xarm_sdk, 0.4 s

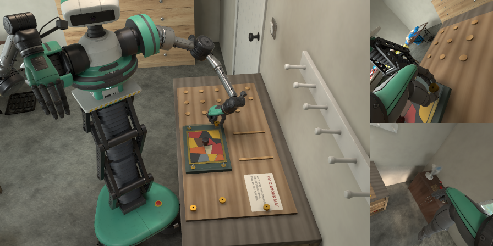R 508 -306 691, 0 0 -100, 100 0 0, 96, tips 15 -12 123, 21 106 124, 4 106 125, -13 107 122, -28 104 102. L 267 435 62, -4 -1 -100, 93 35 -5, 24, tips 17 -27 125, 24 -65 125, 6 -66 126, -10 -40 59, -22 -40 53. Base. Camera 1401 -438 1319, -64 39 -66, 54 84 -4
right.set_servo_cartesian([507.9, -305.9, 690.6, -179.9, 0.1, 90.0])
right.set_gripper_position(850)
right.move_thumb(14.9, -12.1, 123.1)
right.move_index(21.1, 105.7, 124.2)
right.move_middle(3.9, 106.3, 125.3)
right.move_ring(-12.5, 106.7, 121.6)
right.move_little(-28.1, 104.4, 102.2)
left.set_servo_cartesian([266.8, 435.0, 62.3, -177.4, -0.2, 110.7])
left.set_gripper_position(210)
left.move_thumb(16.5, -26.6, 124.5)
left.move_index(24.4, -65.1, 125.4)
left.move_middle(6.2, -65.6, 125.9)
left.move_ring(-9.5, -39.7, 59.0)
left.move_little(-21.6, -40.3, 53.5)
base.move(0.0, 0.0, 0.0)

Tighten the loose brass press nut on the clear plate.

right.set_servo_cartesian([507.7, -305.4, 690.8, -179.9, 0.1, 90.0])
left.set_servo_cartesian([266.5, 435.7, 62.2, -177.4, -0.5, 164.5])
left.set_gripper_position(235)
left.move_thumb(16.7, -25.1, 124.5)
left.move_index(23.3, -66.1, 125.1)
left.move_middle(6.2, -67.4, 126.0)
left.move_ring(-9.5, -39.7, 61.0)
left.move_little(-21.6, -40.3, 55.5)
base.move(-0.2, 0.1, 0.0)
